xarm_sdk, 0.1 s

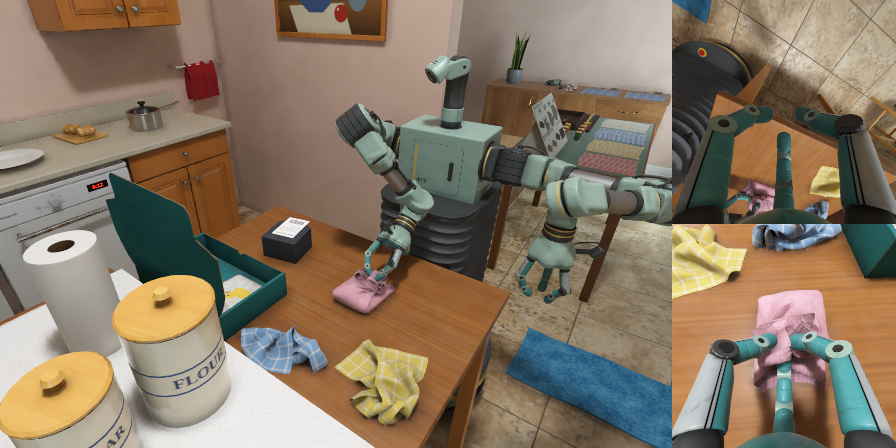R 470 19 55, 78 -6 -62, -38 -84 -39, 14, tips 0 -17 146, 13 7 144, -11 7 144. L 372 401 120, 0 0 -100, 51 86 0, 30, tips 0 23 146, 20 -12 146, -20 -12 147. Base. Camera 1215 463 710, -69 -53 -50, -61 80 -1
right.set_servo_cartesian([469.8, 19.3, 54.5, -147.8, -42.9, -47.4])
right.set_gripper_position(83)
right.move_thumb(0.0, -17.5, 145.6)
right.move_index(13.1, 7.0, 144.2)
right.move_middle(-10.7, 6.7, 144.5)
left.set_servo_cartesian([372.4, 400.6, 120.1, 179.9, 0.2, 149.5])
left.set_gripper_position(180)
left.move_thumb(0.0, 23.2, 146.2)
left.move_index(19.8, -11.6, 146.4)
left.move_middle(-20.0, -11.6, 146.6)
base.move(0.0, 0.0, 0.0)

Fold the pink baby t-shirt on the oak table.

right.set_servo_cartesian([451.9, 18.1, 54.9, -155.6, -36.0, -42.3])
right.set_gripper_position(89)
right.move_thumb(0.0, -16.6, 145.7)
right.move_index(13.6, 7.7, 144.9)
right.move_middle(-11.0, 6.1, 144.8)
left.set_servo_cartesian([372.3, 400.4, 120.1, 179.9, 0.2, 149.5])
left.set_gripper_position(179)
left.move_thumb(0.0, 23.3, 146.2)
left.move_index(19.0, -11.1, 147.2)
left.move_middle(-19.7, -11.0, 146.7)
